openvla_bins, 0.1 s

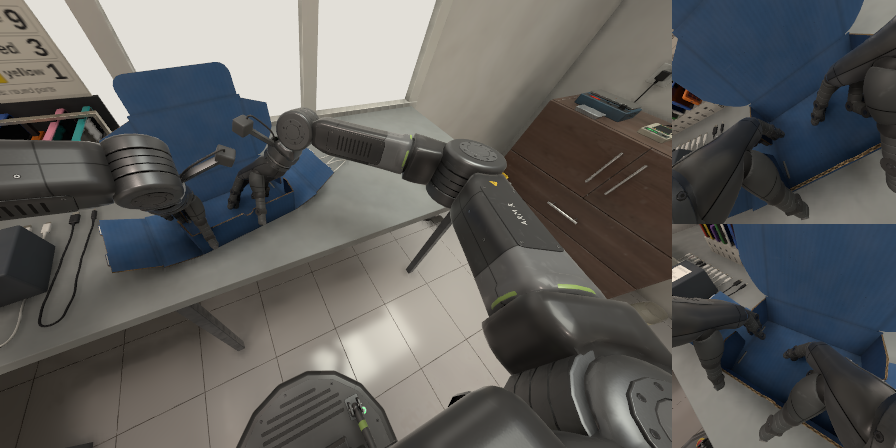R -202 -28 512, -24 95 22, -76 -32 57, 96, tips 15 -12 123, 24 106 124, 7 112 124, -10 40 66, -21 39 60. L -284 6 478, 4 68 74, 66 54 -53, 96, tips 15 14 122, 21 -102 126, 5 -106 125, -13 -103 122, -28 -103 103. Base. Head -24 40. Camera 446, 9 -61 -79

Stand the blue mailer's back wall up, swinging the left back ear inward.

128 128 128 128 128 128 255 128 128 128 128 128 128 128 127 129 128 128 128 128 128 128 129 129 129 125 129 126 255 128 128 128 128 128 128 128 128 128 128 128 128 128 128 128 128 128 128 128 128
